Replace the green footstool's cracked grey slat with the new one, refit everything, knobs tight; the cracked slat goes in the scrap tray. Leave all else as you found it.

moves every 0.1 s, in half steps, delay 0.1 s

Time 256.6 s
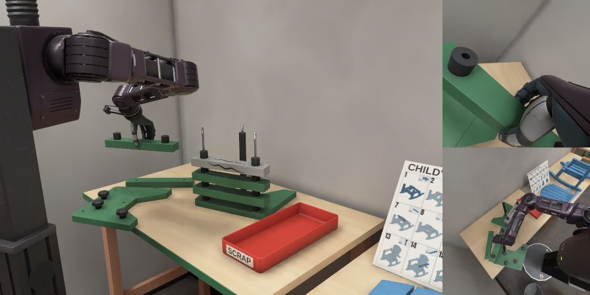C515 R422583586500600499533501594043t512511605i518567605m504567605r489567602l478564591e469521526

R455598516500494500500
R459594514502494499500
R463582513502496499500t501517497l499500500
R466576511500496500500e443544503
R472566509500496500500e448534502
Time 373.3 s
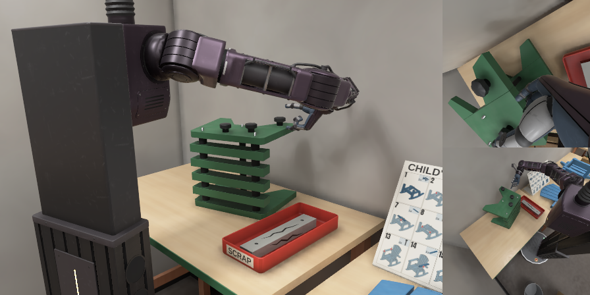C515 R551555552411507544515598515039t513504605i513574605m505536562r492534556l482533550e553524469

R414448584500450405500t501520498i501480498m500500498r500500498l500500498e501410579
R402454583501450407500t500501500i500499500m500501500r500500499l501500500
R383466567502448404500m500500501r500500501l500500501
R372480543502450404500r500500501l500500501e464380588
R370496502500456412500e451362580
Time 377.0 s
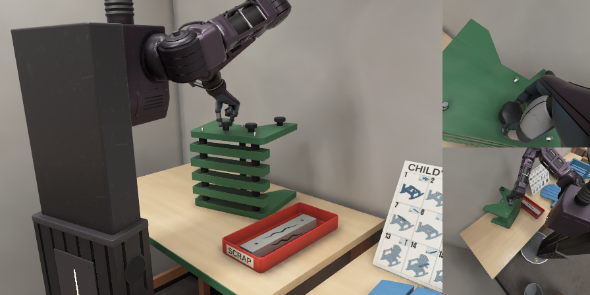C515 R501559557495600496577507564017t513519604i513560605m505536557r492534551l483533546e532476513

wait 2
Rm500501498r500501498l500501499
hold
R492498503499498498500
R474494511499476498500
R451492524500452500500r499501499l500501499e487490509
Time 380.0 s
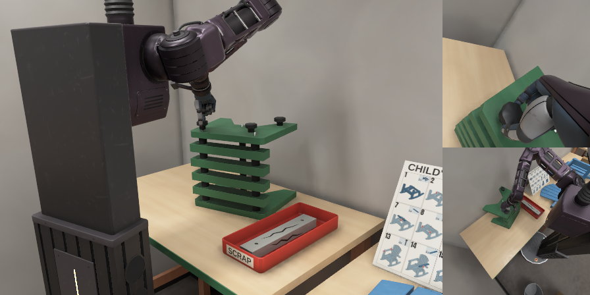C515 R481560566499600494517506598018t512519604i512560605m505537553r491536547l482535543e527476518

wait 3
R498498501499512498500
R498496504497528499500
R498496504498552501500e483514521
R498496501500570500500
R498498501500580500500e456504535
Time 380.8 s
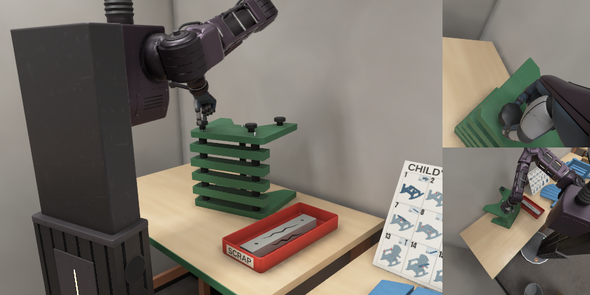C515 R481560567497600494541507591018t511518605i513559605m505537553r491536547l482535543e525477521

R498498501499582498500e430474536
R497498499499582498500e416460534
R497496499502584499500t504515497i501488497
R500496500500584500500
R499498498500584500500e464514522
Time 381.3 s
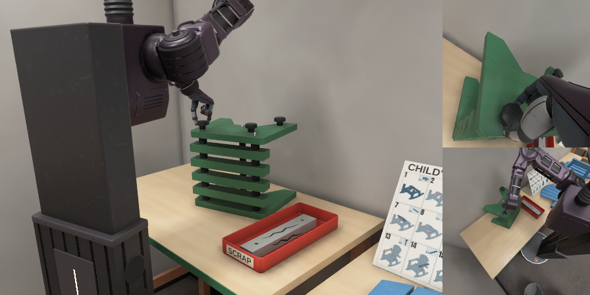C515 R481560567494600497591507541018t510518605i512560605m505537553r491536547l482535543e510474529

R499498498500582500500e457500518
R497498499500576500500e451490514
R497498499500550500500
R497498499500522500500
hold
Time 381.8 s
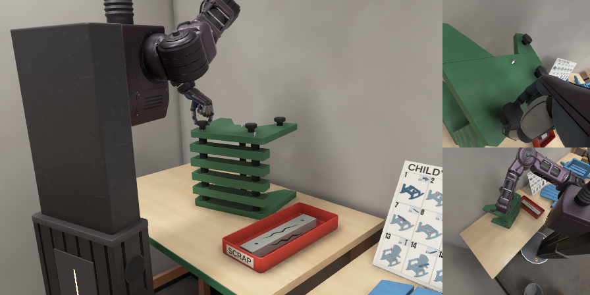C515 R481560566493600501599507485017t511519605i512560605m505537553r491536547l482535543e500475533

hold
R500498500500496500500t503511498i501490498
R500498500500484500500t501504499i500497499
R500498500499446506500t500499500i500501500e544508486
R501498502498408511500t500497500i501503500e559494473
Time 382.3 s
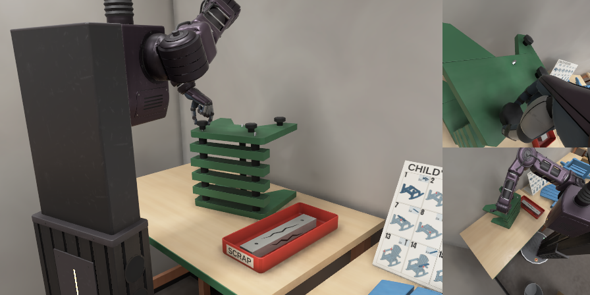C515 R481560567493600500599507492019t512518605i512561605m505537553r491536547l482535543e501475533

R501498502497386514500t499495500i500504500
R500498500495380513500t500493500i501506500m500499504r500499503l500500501
R497500499491380511500t500495499i500503500m500500505l500498505e587522457
R497500502490380510500t500498499m500500505r500498506l500499503e589538456
R497502502490382507500t501500500m500500505
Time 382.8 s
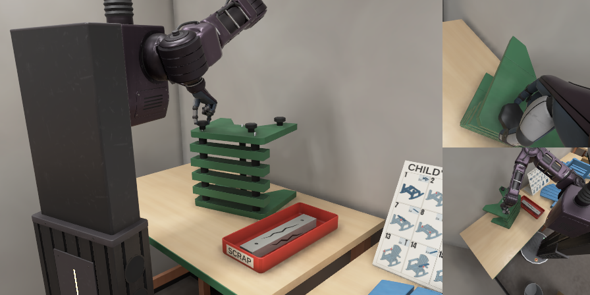C515 R481560567489598484560519577029t512510604i512567605m505537557r491535550l482533546e518475524

R494500502489380505500t500501500m500500504r500500503l501499502
R491500501491380501500m500500503r500500502l501499503
R491500501497380499500t500501500r500500502
R493500497500382500500
R495498496500384500500r500500501l500500501
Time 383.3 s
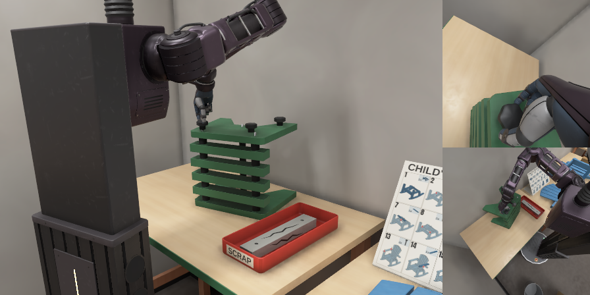C515 R481560567510597476464526590028t512511604i512567605m505537562r492534555l482533549e530481517

R495498496500382500500
R495500496500380500500e505552511
R497500495500380500500
R495500493500378500500e488540521
R495500493500378500500e474530530
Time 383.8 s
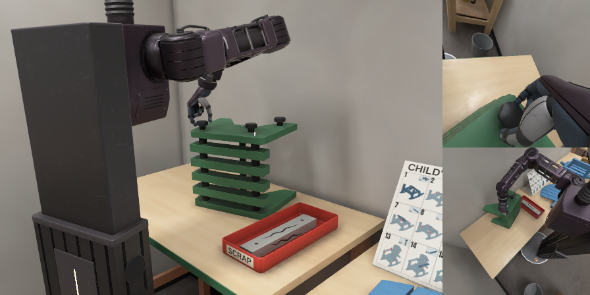C515 R481560566526597496405526516028t512512604i512567605m505537562r492534555l482532550e533492518

R497500495500378500500e465510534
R498500497500380500500e453478537
R499500496500384500500e446452535
R501498497502422499500e462460522
R499498498
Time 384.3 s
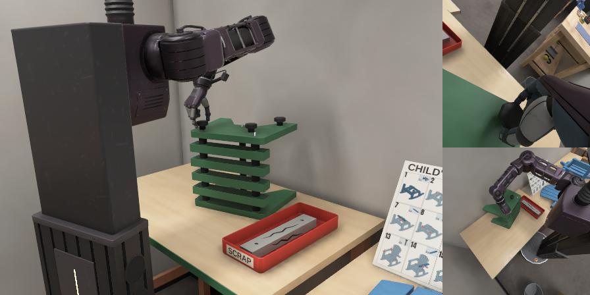C515 R481560566517597519437525427028t512512604i512567605m505537562r492534555l482532550e524492526

R499500498500494500500
hold
R497500499500500500500
Rt500505500i500495500
R496498498502502499500
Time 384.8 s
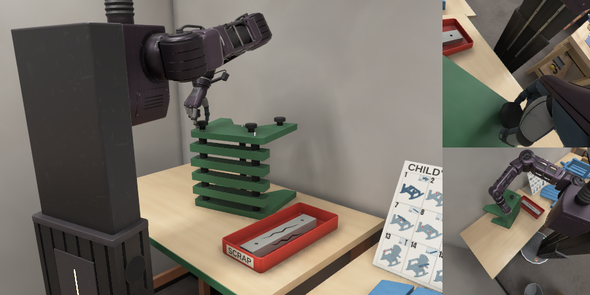C515 R481560566515597520442525423028t512512604i512567605m505537562r492534555l482532550e522490527

R499498498500506500500i500495500
R499500498500508500500t500504500i500495500
R497500499500530500500t500504500i500497500
R496500501502572499500t501500500i500498500e516484484
R495500503500606500500t501505499i501494499r500500499
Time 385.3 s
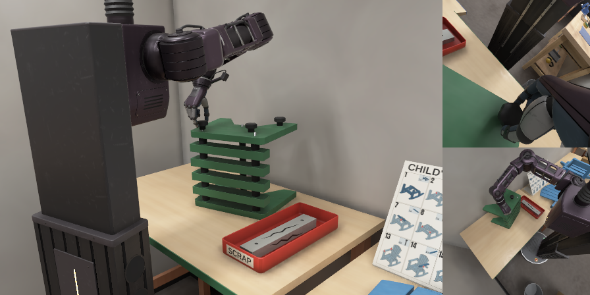C515 R481560566518597518431526433021t512516605i512562606m505537562r492534555l482532550e523490526

R496500505500620500500t502510498i501489498m500500497r500500497l501501498e521464474
R496500505500622500500t502514497i502486496
R498498504500624500500i501486497l501500498
R499498506500622500500i501486497m500500497r500500498l500500498
R498498504500622500500t502514497r500500498l500500498
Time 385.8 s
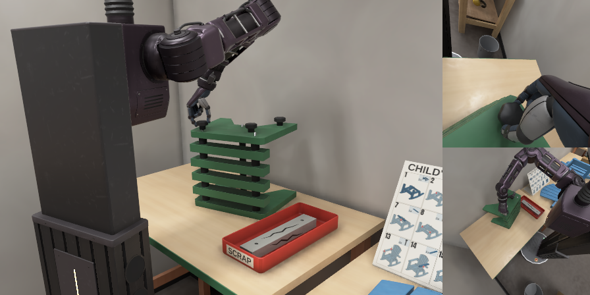C515 R481560566525597493407526526019t512517604i513561605m505537559r492534553l483533548e527480520

R498498504500612500500m500500497r500500498l500500498
R499498503501590502500m500500497r500500498l500500498
R499498503502572499500e421442509
R498498501502564499500m500500498r500501498l500501498e447468505
R500498500500566500500e471484503
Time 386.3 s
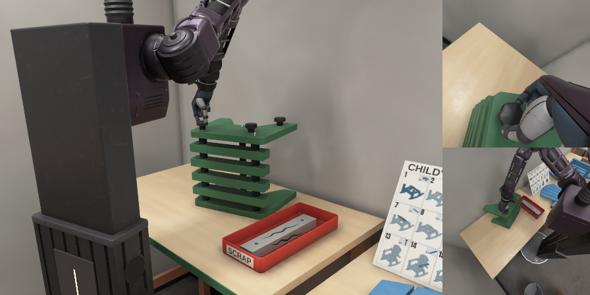C515 R481560567512597477456526586019t512517604i512560605m505537555r492534550l482533545e510461521

R500498500498572501500e491496501
R500500500500580500500m500501499r500501499l500501499e516512501
R500500500500590500500e543534502
R502498499500606500500e556556507
R502500499500618500500e558578513
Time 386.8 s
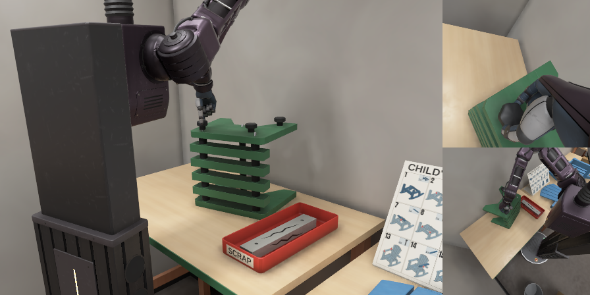C515 R481560567495597475520526594019t512517604i512561605m505538553r492535548l482535543e510462521

R502500499500624500500r500501499e538580520
R502498496500626500500
R499498496497626499500e468514527
R498500497497624499500
R497500495500624500500e450488523
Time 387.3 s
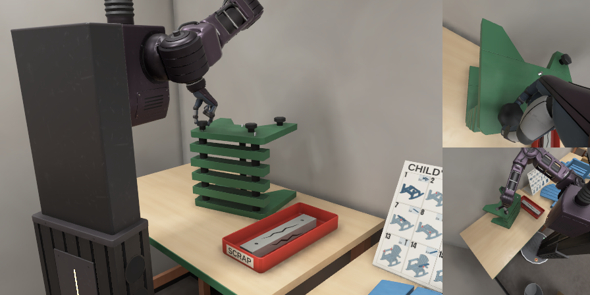C515 R482560566475597492593526527020t511517604i512560605m505538553r492536547l482535543e515475526

R497498495500618500500
R495498496498606501500e466494514
R494500495497596502500e429462510
R496498498500568500500e419448505
R496496501502534499500
